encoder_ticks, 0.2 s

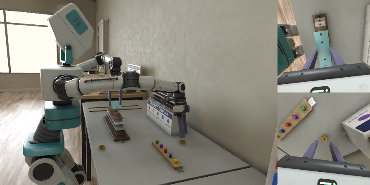R joints 103 34 -119 50 -78 75 -116, 642 -398 61, 13 -16 -98, 77 64 0, 53. L joints 115 3 -93 95 -66 87 -5, 348 -62 168, 0 1 -100, 100 -9 0, 55. Torso joints 304. Base. Camera -3 -1174 477, 41 89 -20, 91 -41 4
3215,2432,692,2616,1158,2901,728,53,3352,2080,992,3127,1299,3038,1996,55,304,0,0,2048

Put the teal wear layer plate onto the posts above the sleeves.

3216,2433,691,2619,1156,2900,731,53,3351,2081,992,3129,1297,3034,1997,45,304,0,0,2048
